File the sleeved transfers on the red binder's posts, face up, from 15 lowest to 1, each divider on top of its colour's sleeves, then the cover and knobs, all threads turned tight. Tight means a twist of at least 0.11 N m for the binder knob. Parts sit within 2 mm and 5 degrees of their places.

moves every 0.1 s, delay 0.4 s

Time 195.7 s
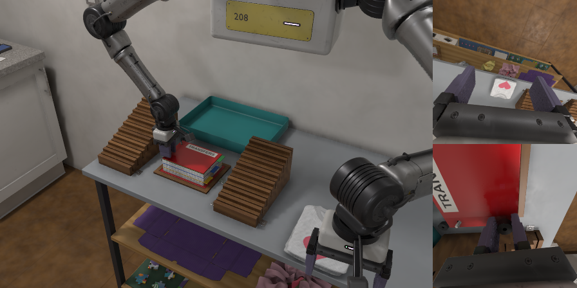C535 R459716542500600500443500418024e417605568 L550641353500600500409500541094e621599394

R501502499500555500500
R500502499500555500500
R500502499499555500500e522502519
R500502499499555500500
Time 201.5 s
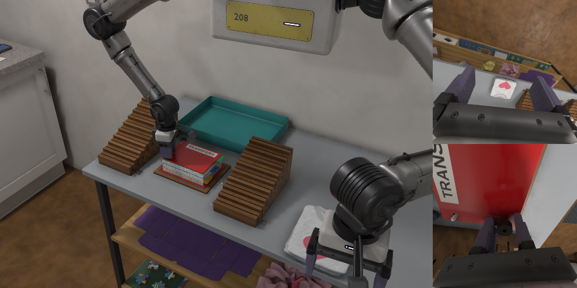C535 R459717542500600500502500400032e415606564 L550641353500600500409500541094e621599394

R500500500500444500500
R500500500500444500500
R501500500500444500500
R501500500500444500500
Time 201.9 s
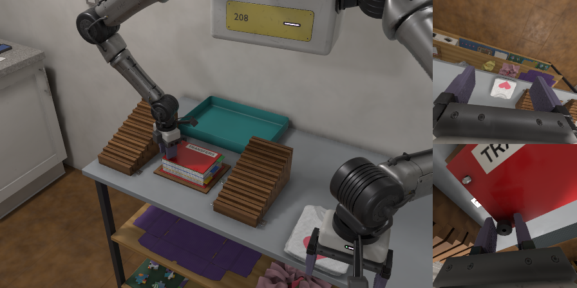C535 R459717542500600500575500433032e411606558 L550641353500600500409500541094e621599394

R500500500500457500500
R499500499501479500500
hold
R500500500500500500500
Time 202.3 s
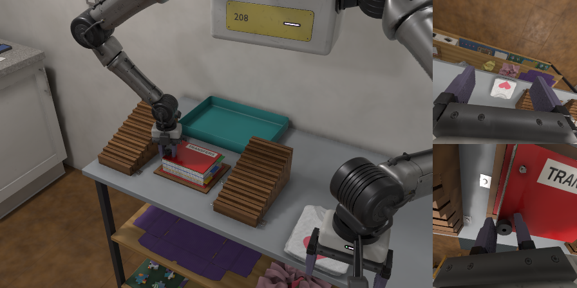C535 R459717542500600499599500510032e409607551 L550641353500600500409500541094e621599394

hold
hold
R500500500500500500487
hold
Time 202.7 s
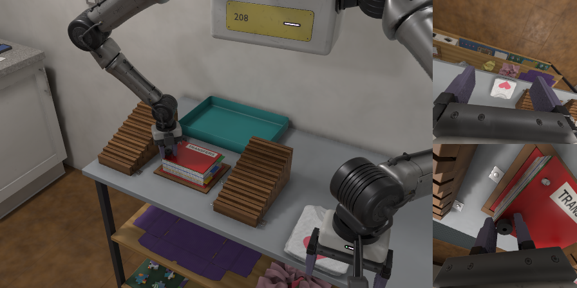C535 R459717542500600500596500529032e408607549 L550641353500600500409500541094e621599394

hold
hold
hold
hold
R500500500500504500493
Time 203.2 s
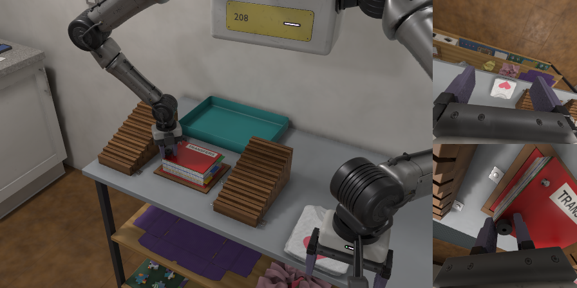C535 R459717542500600500596500529025e408607549 L550641353500600500409500541094e621599394

R500500500500512500504
R500501500500526500500
R501501500500542500500
R501501500500552500500
R501501500500556500500
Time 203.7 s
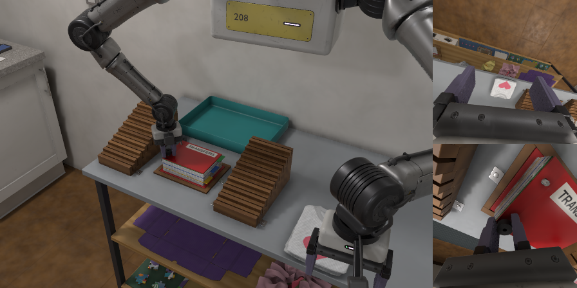C535 R459717542500600500597500525024e408607550 L550641353500600500409500541094e621599394

R501501500500557500500
R501501500500556500500
R501501500500556500500
R501500499500556500500
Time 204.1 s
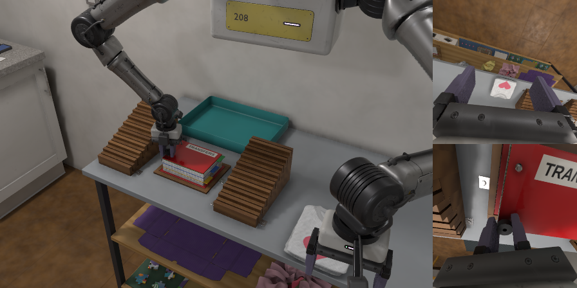C535 R459717542500600500593500463024e411606556 L550641353500600500409500541094e621599394

R501500499500556500500
R501500499499556500500e508499513
R501500500499557500500
R501500500500556500500
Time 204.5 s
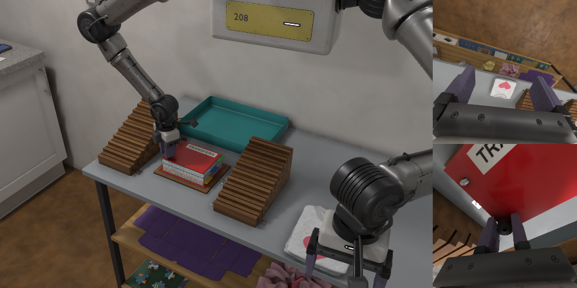C535 R459717542500600500535500406024e414606563 L550641353500600500409500541094e621599394

R501500500500556500500
R501500499500556500500
R501500499500556500500
R501500499500556500500
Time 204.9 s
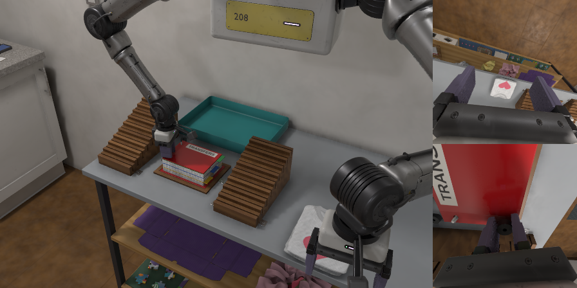C535 R459717542500600500455500411024e418605569 L550641353500600500409500541094e621599394

R501500500500556500500
R500500500499556500500
R500500500500556500500
R500500500500556500500
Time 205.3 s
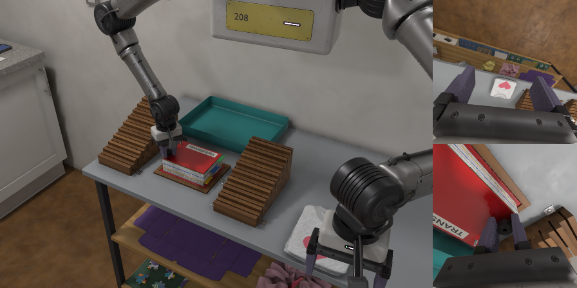C535 R459717542500600500404500472024e425605577 L550641353500600500409500541094e621599394

R500500500500556500500
R500500500500556500500
R500500500500556500500e543505519
R500500500500556500500
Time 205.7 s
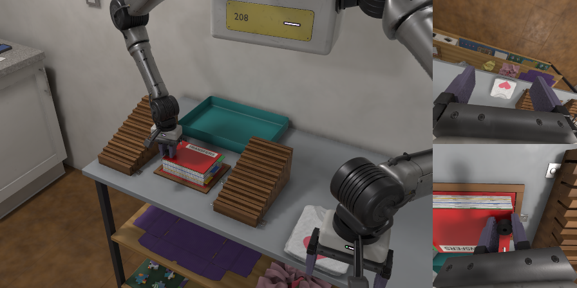C535 R459717542500600500415500552024e437606586 L550641353500600500409500541094e621599394

R500500500500555500500
R500500500500556500500e554509509
R500500500500556500500
R500500500500556500500e558512498
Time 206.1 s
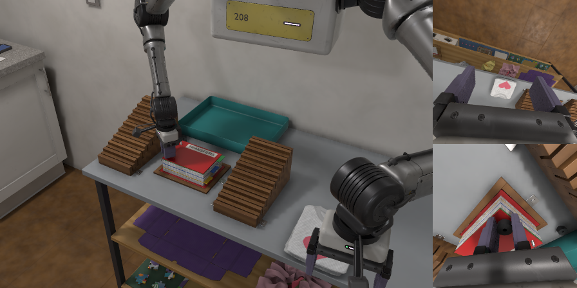C535 R459717542500600500481500598024e456608594 L550641353500600500409500541094e621599394

R501500500500555500500
R501500499500555500500e557514487
R501500499500556500500
R501500499500556500500e553516475
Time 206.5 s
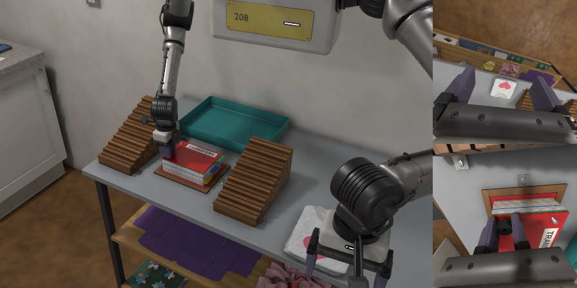C535 R459717542500600500560500580024e480613596 L550641353500600500409500541094e621599394

R501500499500543500500
R501500499500521500500
hold
hold
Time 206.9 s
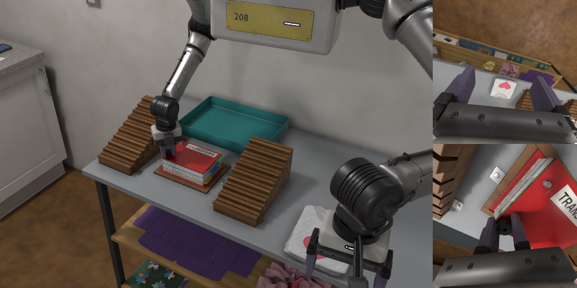C535 R459717542500600500599500510024e503619587 L550641353500600500409500541094e621599394

hold
R501500500500499500510
R501500500500499500508
hold
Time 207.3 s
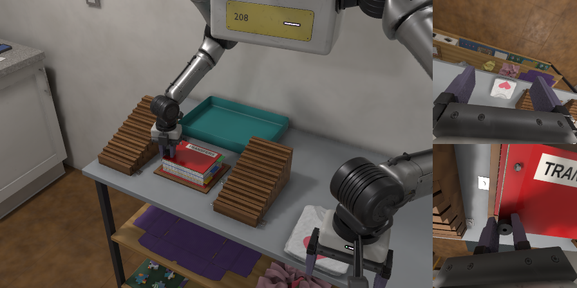C535 R459717542500600500598500481024e508621584 L550641353500600500409500541094e621599394

hold
hold
hold
R499500499500488500500
R499500499500467500500e469491518
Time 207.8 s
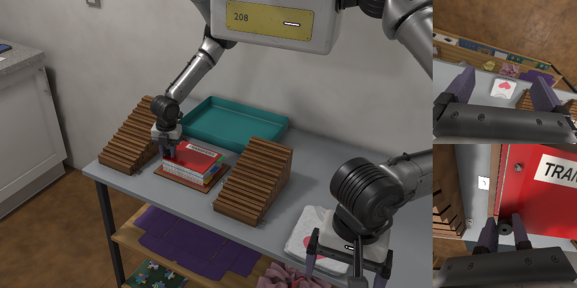C535 R459717542500600500598500482034e508620584 L550641353500600500409500541094e621599394

R499499500500452500500
R499499501500446500500e446484523
R500500500500446500500
R500500500500446500500
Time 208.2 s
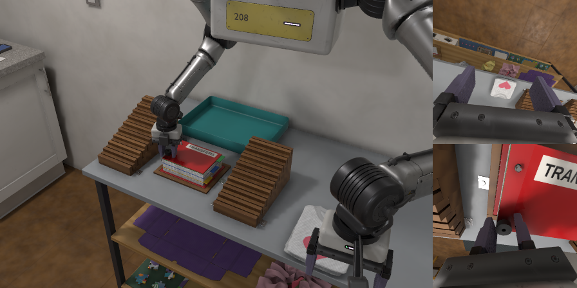C535 R460717542500600500600500494032e503619588 L551641353500600500409500541094e621599394

R500500500500447499500e442487506
R500500500500446499500
R499500500500446500500e443489495
R501500500500447500500
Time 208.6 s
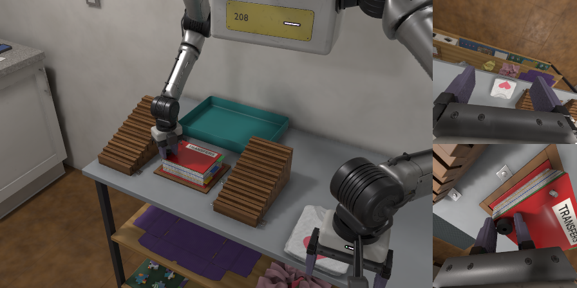C535 R459717542499600500574500567032e481613596 L550641353500600500409500541094e621599394

R500500500500447500500
R499500499500446499500
R499500500500446499500e453494480
R500499500500447500500
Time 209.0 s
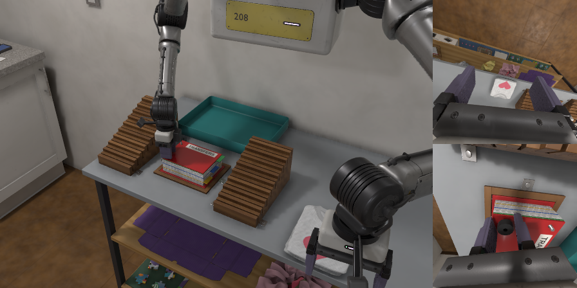C535 R459717542499600500504500600032e457608595 L550641353500600500409500541094e621599394

R501499500500447500500
R501500500500446500500
R499500499500446500500
R500500500501446500500
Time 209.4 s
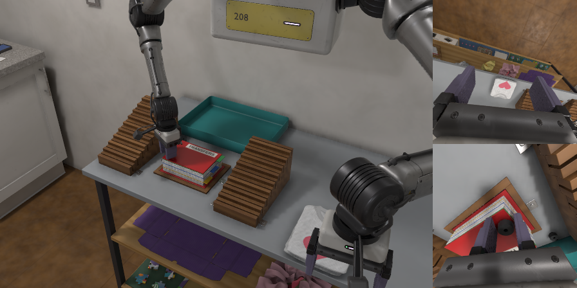C535 R459717542500600500431500572032e438606587 L550641353500600500409500541094e621599394

R500500500501447500500
R500500499500447500500
R500500500500446500500
R500500500500446500500
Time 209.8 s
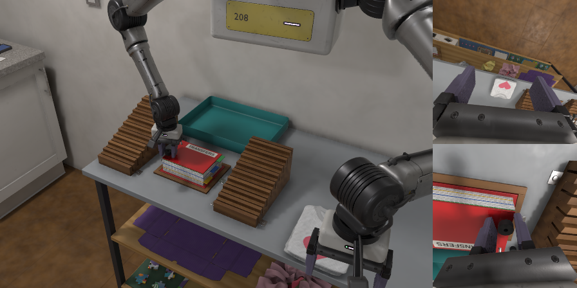C535 R459717542500600500400500501032e427605578 L550641353500600500409500541094e621599394

R500500500500446500500
R500500500501446500500
R500500500501446500500
R500500499500447500500
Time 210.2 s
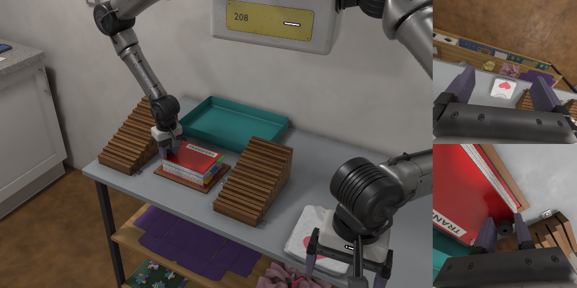C535 R459717542499600500429499429032e419605571 L550641353500600500409500541094e621599394

R500500500500446500500
R500500500500446500500
R500500500500446500500
R500500500501446500500
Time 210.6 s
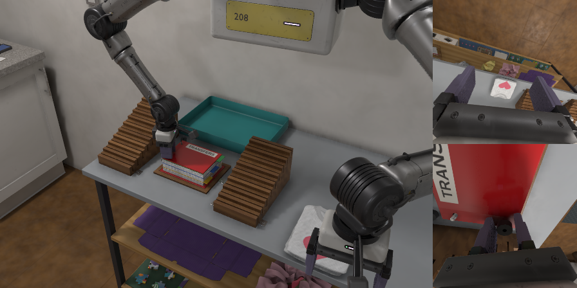C535 R459717542499600500501500400032e415606564 L550641353500600500409500541094e621599394

R500500500501446500500
R501500499500446500500e493502481
R501500500500446500500
R500500500500446500500
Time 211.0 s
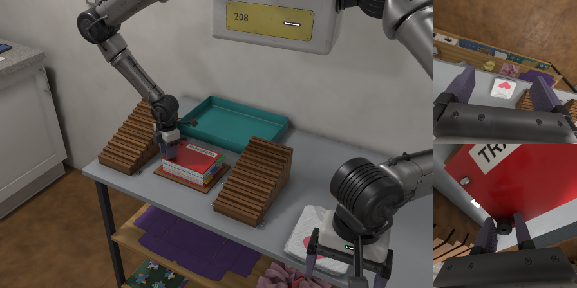C535 R459717542499600500573500431032e411606557 L550641353500600500409500541094e621599394

R500500500500458500500
R499500500500479500500
hold
hold
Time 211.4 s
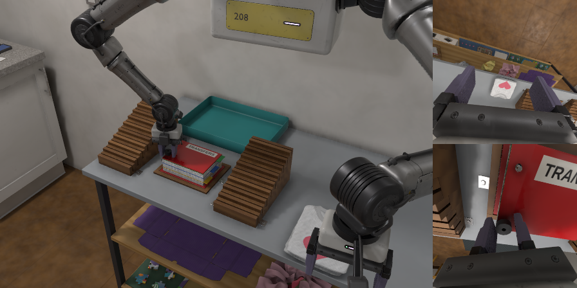C535 R459717542499600500600501504032e409607550 L550641353500600500409500541094e621599394

R500500500
R500500500501500500487
hold
hold
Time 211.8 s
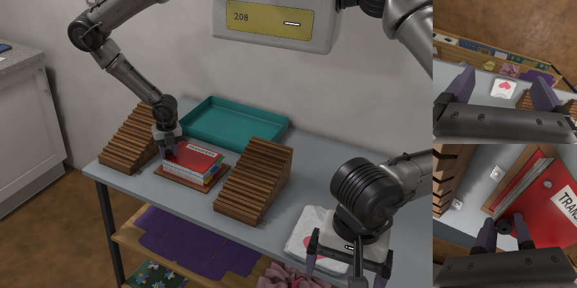C535 R459717542500600499595500532032e408607548 L550641353500600500409500541094e621599394

hold
hold
hold
hold
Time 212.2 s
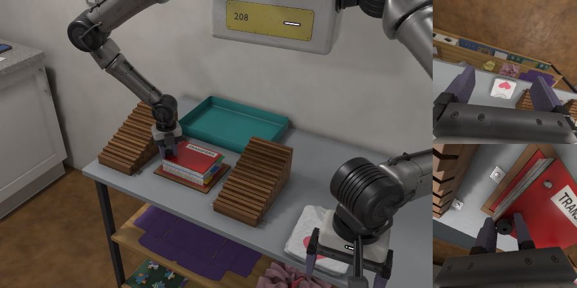C535 R459717542500600500595500532032e408607548 L550641353500600500409500541094e621599394

hold
R500500500499505500494
R500501500499512500500
R501501500500525500500
R501501500500541500500
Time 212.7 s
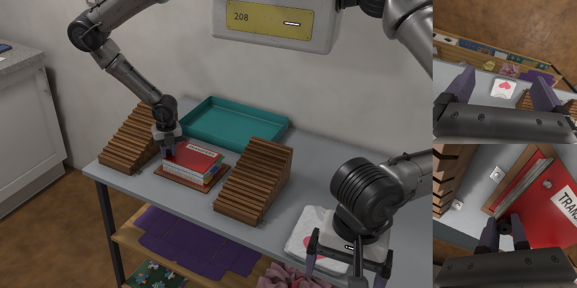C535 R459717542500600500595500532023e408607548 L550641353500600500409500541094e621599394

R501501500500553500500
R501501500500556500500
R501501500500556500500
R501501500500557499500
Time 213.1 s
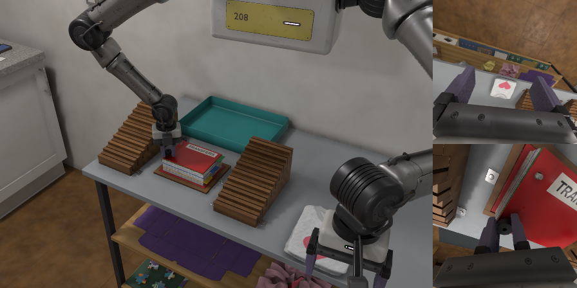C535 R459717542500600500600500496023e409607552 L550641353500600500409500541094e621599394

R502501500500557499500
R502501500500557500500
R502501500499556500500
R502501499499556500500
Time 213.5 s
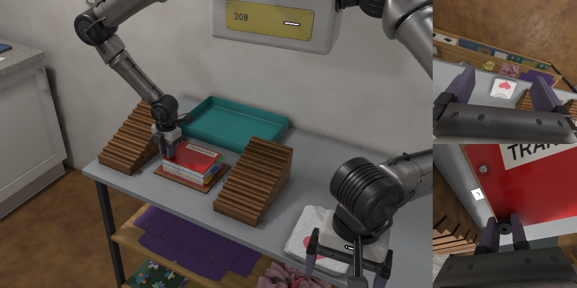C535 R459717542500600500565500424023e412606558 L550641353500600500409500541094e621599394

R502501499500556500500
R502501499500556499500
R502501499499556500500e511500515
R502501499499556500500
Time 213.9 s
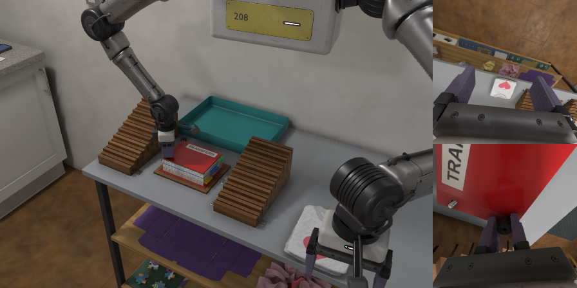C535 R459717542499600500488500401023e416606566 L550641353500600500409500541094e621599394

R501501499500555500500
R501501499500556500500
R501501499499556500500
R501501499499556500500
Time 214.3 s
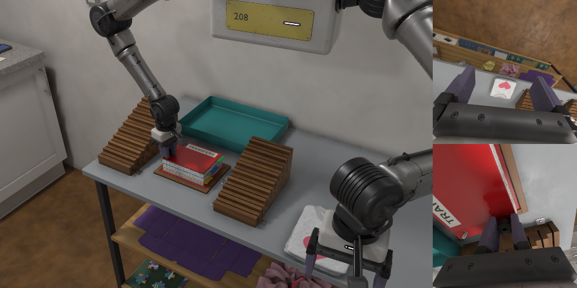C535 R459717542500600500419500442023e421605572 L550641353500600500409500541094e621599394

R500501499499556500500
R500501499499556500500
R500501499500556500500
R500501499500556500500
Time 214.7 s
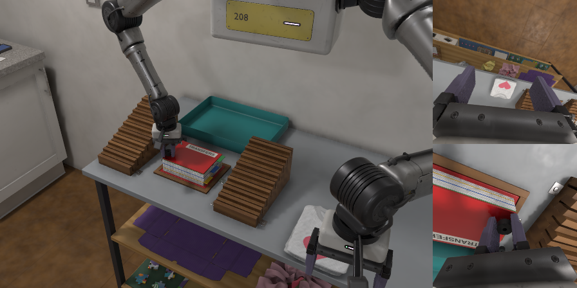C535 R459717542500600500402500519023e430605581 L550641353500600500409500541094e621599394

R500500499500556500500e542505520
R499500499500556500500
R499500499500555500500
R500500500500555501500e554509510
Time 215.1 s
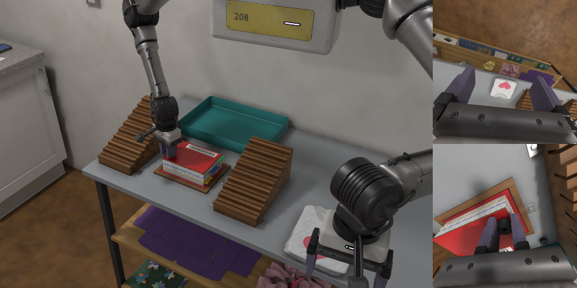C535 R459717542500600500448500585023e445607590 L550641353500600500409500541094e621599394

R500500500500556501500
R500500500500555500500
R500500500500555500500e558513494
R501500500500556500500
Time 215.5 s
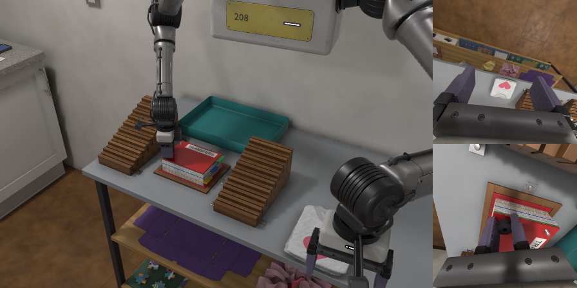C535 R459717542500600500528500596023e466610596 L550641353500600500409500541094e621599394

R501500500500556500500e556514482
R501500500500555500500
R501500500500543500500
R501500500500521500500
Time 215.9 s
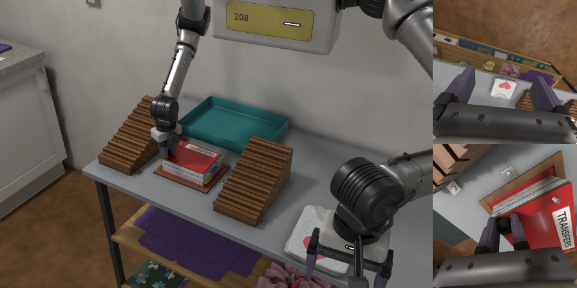C535 R459717542500600500590500544023e491615593 L550641353500600500409500541094e621599394

hold
hold
R501500500500499500510
hold
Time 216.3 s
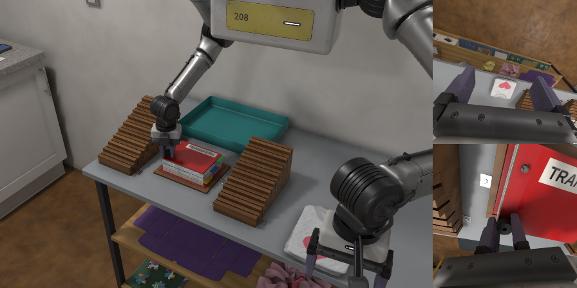C535 R459717542500600500599500486023e507620585 L550641353500600500409500541094e621599394

hold
hold
R499500499500495500500
R499500499500476500500e476493515
R499500500500457500500
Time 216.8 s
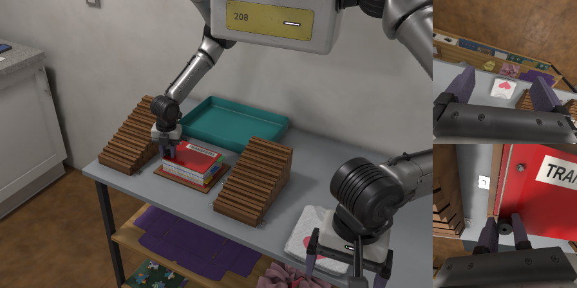C535 R460717542500600500599500485033e508620585 L550641353500600500409500541094e621599394

R499500500500447500500e447485524
R500500499500445500500
R500500500500444500500
R500500500500445500500e441486507
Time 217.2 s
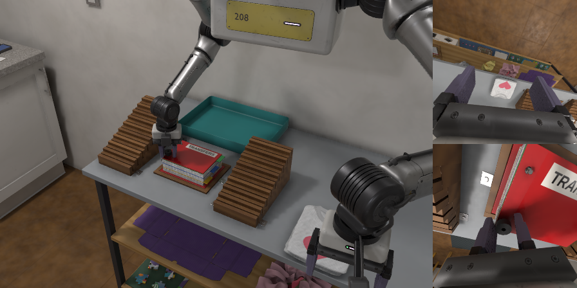C535 R459717542500600500598500518033e499618590 L550641353500600500409500541094e621599394

R501500500500446499500
R500499500500446499500
R500500500500446499500
R500500500500445500500e446492486
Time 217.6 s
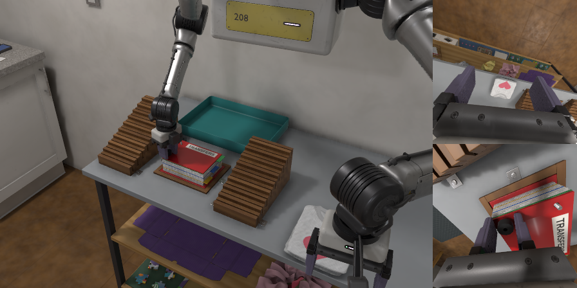C535 R459717542499600500554500584033e475612596 L550641353500600500409500541094e621599394

R499500499500446500500
R499500500500445500500
R500500500500446499500
R501500500500446499500
